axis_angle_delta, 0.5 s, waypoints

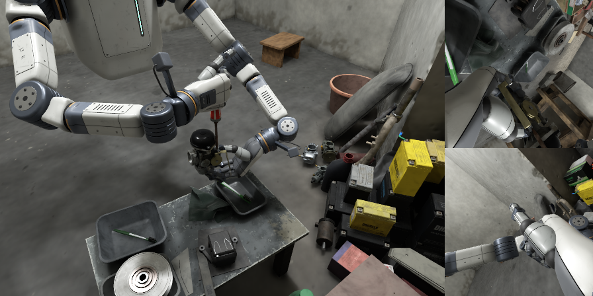R 361 106 628, -88 48 -5, 48 88 1, 0, tips 67 94 80, 22 42 71, 5 42 72, -11 38 70, -29 45 74. L 424 63 406, -36 -89 26, -9 32 94, 50, tips 12 -13 124, 23 -70 125, 5 -86 125, -17 -84 122, -26 -74 109. Camera 901 -217 916, -64 42 -64, 56 83 -2

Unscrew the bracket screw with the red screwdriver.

right position: 2.9 3.4 0.3; rotation: -0.02 0.00 -1.00 33.7; thumb: -0.2 0.1 0.0; index: 0.0 0.2 -0.3; middle: 0.0 0.2 -0.3; ring: 0.0 0.1 -0.3; little: 0.0 0.0 -0.1
left position: 0.5 0.0 -0.1; rotation: 0.00 0.02 1.00 16.5; gripper: 3.6; thumb: 0.3 -2.8 -0.5; index: -0.2 1.4 -0.4; middle: 0.0 1.7 -0.3; ring: 0.8 0.8 -0.1; little: -0.9 0.1 0.1
